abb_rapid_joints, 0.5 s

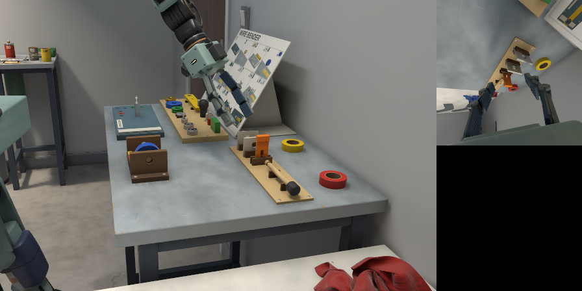R joints -41 36 -10 103 -52 39 110, 584 168 114, 50 -36 -79, 58 81 0, 80. Torso joints 428. Base. Camera 470 -800 392, 7 94 -35, 100 -6 2
MoveAbsJ [-40.6,36.0,-9.9,103.1,-51.9,38.5,110.0], vmax, fine, tool0;
g_MoveTo 80.2;
Set_torso [428.4];
Set_base [0.0,0.0,0.0];

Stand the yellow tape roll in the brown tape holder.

MoveAbsJ [-31.1,43.3,-5.0,91.4,-57.4,26.7,92.3], vmax, fine, tool0;
